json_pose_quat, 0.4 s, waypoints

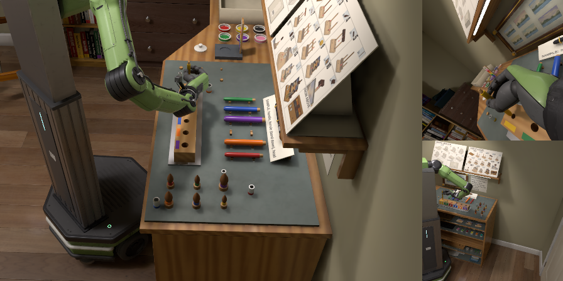R 307 -279 975, 31 94 -17, 95 -31 -1, 7, tips 16 35 124, 24 57 125, 6 57 125, -10 43 56. Base. Camera -595 -1321 1972, 50 51 -70, 74 -68 4
{"arm": {"position": [0.307, -0.279, 0.975], "rotation": [0.379, -0.621, -0.447, -0.520], "gripper": 0.007, "thumb": [0.016, 0.035, 0.124], "index": [0.024, 0.057, 0.125], "middle": [0.006, 0.057, 0.125], "ring": [-0.010, 0.043, 0.056]}, "base": [0.000, 0.000, 0.000]}

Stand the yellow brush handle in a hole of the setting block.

{"arm": {"position": [0.307, -0.279, 0.965], "rotation": [0.363, -0.628, -0.432, -0.536], "gripper": 0.000, "thumb": [0.018, 0.051, 0.118], "index": [0.022, 0.049, 0.122], "middle": [0.006, 0.051, 0.122]}, "base": [0.000, 0.000, 0.001]}
